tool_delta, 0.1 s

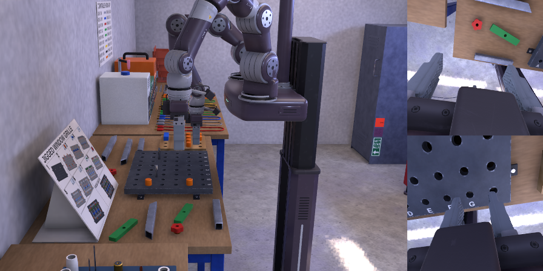R -23 585 1851, 0 100 -1, -4 1 100, 40. L -64 391 1235, 0 100 0, -4 0 100, 94. Base. Camera 692, 0 29 96, 100 -2 0

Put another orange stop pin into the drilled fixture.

R493558500498500500500 L500500500500500500500 B500500500
